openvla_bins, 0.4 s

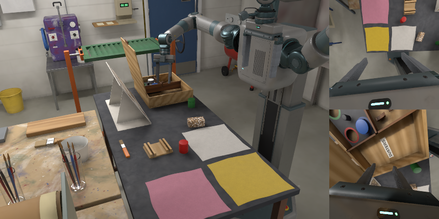R -7 -180 1726, -4 98 20, 96 9 -25, 64. L 344 -151 999, 4 88 47, -45 -40 80, 128. Base. Camera 791, -4 -88 -47

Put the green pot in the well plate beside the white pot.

145 138 110 124 80 103 128 128 128 128 128 128 128 255 128 128 128
